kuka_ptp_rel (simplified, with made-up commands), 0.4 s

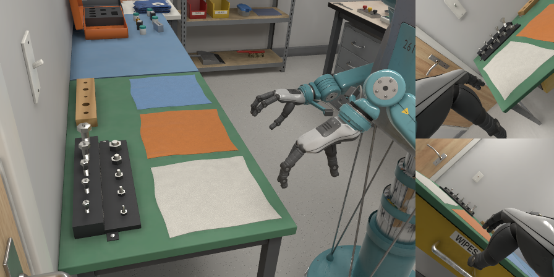R joints -33 10 4 114 -15 1 26, 362 -282 841, 66 1 -75, 75 0 66, 70, tips 15 5 125, 21 89 126, 4 90 125. L joints 25 19 -36 124 5 -99 41, 436 130 942, 0 0 -100, -100 0 0, 96, tips 15 12 123, 21 -106 124, 4 -106 125. Torso joints 363. Base. Camera 815 699 1430, -23 -82 -53, -97 25 4

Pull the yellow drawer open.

R: PTP_REL {A1 4.79, A2 -5.25, A3 3.25, A4 -15.18, A5 -0.72, A6 18.47, A7 -3.35}
R: GRIP(57.7)
R: SET_thumb({thumb_x 0.0, thumb_y 4.1, thumb_z 0.0})
R: SET_index({index_x 0.0, index_y -5.5, index_z 0.0})
R: SET_middle({middle_x 0.1, middle_y -6.0, middle_z 0.0})
